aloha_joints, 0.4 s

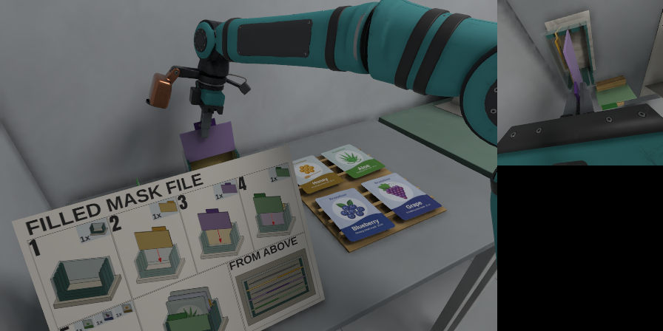R joints -36 17 80 14 77 -69, 671 512 177, -5 26 -96, -98 -22 0, 3. Camera -15 463 527, 82 -8 -56, -13 -99 -5
[-0.630, 0.295, 1.391, 0.249, 1.345, -1.201, 0.02]

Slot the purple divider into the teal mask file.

[-0.607, 0.290, 1.495, 0.321, 1.236, -1.267, 0.00]
